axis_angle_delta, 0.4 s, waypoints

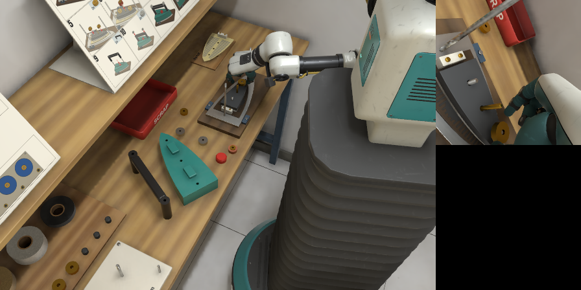R 320 -371 69, 1 -33 -95, 100 4 0, 22, tips 15 20 125, 15 71 126, 6 43 74, -10 40 66, -21 39 60. Base. Camera 277 642 1035, 7 -61 -79, -99 -12 1

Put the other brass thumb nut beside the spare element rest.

position: -0.6 0.0 0.0; rotation: -0.16 -0.99 -0.02 0.1; gripper: 0.0; thumb: 0.1 1.8 -0.4; index: 0.2 -2.1 -0.5; middle: 0.0 0.0 -0.3; ring: 0.0 0.0 -0.3; little: 0.0 0.0 -0.2
base: 0.0 0.0 0.0
